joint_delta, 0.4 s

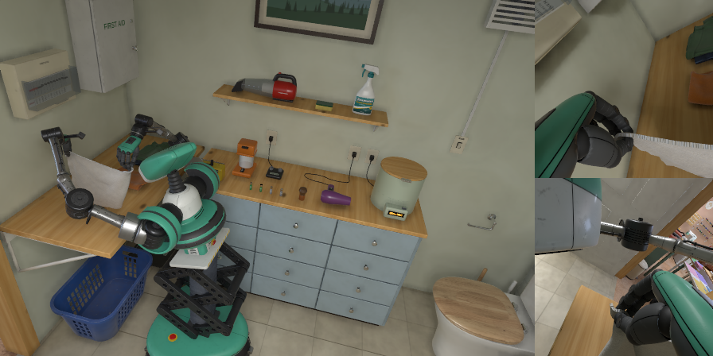R joints 119 43 -50 114 124 -81 1, 341 -21 1155, 2 18 -98, 8 98 18, 0, tips 17 46 121, 20 58 126, 4 53 124, -12 51 122, -28 53 109. L joints 126 19 -73 56 104 -72 -12, 653 -2 1154, 13 -17 -98, -56 80 -21, 0, tips 16 -44 122, 21 -58 125, 5 -55 124, -13 -53 122, -27 -55 110. Torso joints 139. Base. Camera -556 1168 2011, 19 -83 -52, -96 -28 10

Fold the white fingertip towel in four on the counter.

R497502523488512513496500t502522488i500481492m500494497r500500500 L491526525533499542507500t503475487i499516493m500506497r500500500l500500500 B500500500
